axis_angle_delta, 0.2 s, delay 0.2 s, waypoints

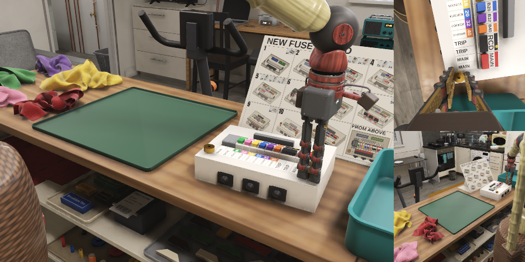R 634 -439 87, -1 1 -100, 96 26 -1, 23. Base. Camera 25 -811 480, 58 70 -42, 77 -63 0

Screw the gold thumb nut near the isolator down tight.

position: 0.0 0.0 0.0; rotation: -0.01 0.01 -1.00 31.2; gripper: 1.2
base: 0.0 0.1 0.0
